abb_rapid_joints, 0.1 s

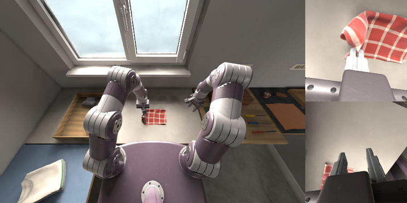R joints 18 26 26 98 0 30 43, 425 -305 975, 0 0 -100, -87 -50 0, 40. L joints -18 37 22 98 0 22 18, 433 71 922, 1 0 -100, 0 -100 0, 3. Torso joints 782. Base. Head 0 55. Camera 15 -1 1647, 57 0 -82, 0 -100 0
T_ROB_R: MoveAbsJ [17.6,26.5,25.9,97.9,-0.2,29.6,42.8], vmax, fine, tool0;
T_ROB_R: g_MoveTo 40.4;
T_ROB_L: MoveAbsJ [-17.7,37.3,22.3,97.7,-0.4,22.1,17.8], vmax, fine, tool0;
T_ROB_L: g_MoveTo 3.4;
Set_torso [782.3];
Set_base [0.0,0.0,0.0];
Set_head [0.0,54.9];

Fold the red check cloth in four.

T_ROB_R: MoveAbsJ [17.6,26.5,25.9,97.9,-0.1,29.6,42.7], vmax, fine, tool0;
T_ROB_L: MoveAbsJ [-23.5,39.6,20.9,94.2,0.3,24.9,22.9], vmax, fine, tool0;
T_ROB_L: g_MoveTo 0.0;
Set_base [0.1,0.0,0.0];
